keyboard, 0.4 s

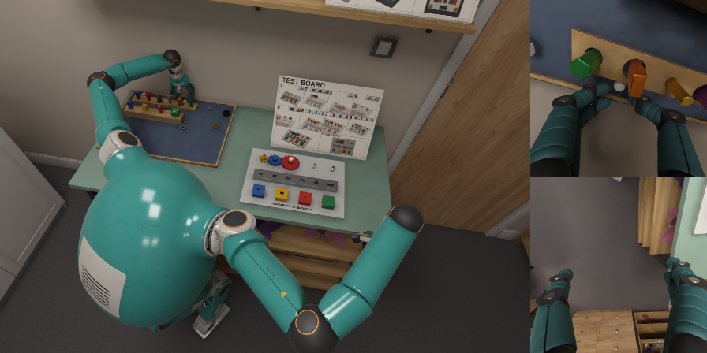R 330 811 325, 0 100 0, 17 0 99, 126, tips 0 -75 146, 12 74 147, -12 74 147. L -334 985 1197, 4 98 19, -99 6 -9, 23, tips 0 21 146, 12 -19 147, -12 -19 146. Base. Camera 1824, 4 80 60, 100 -5 0

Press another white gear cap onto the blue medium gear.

L> a1 f10 s1
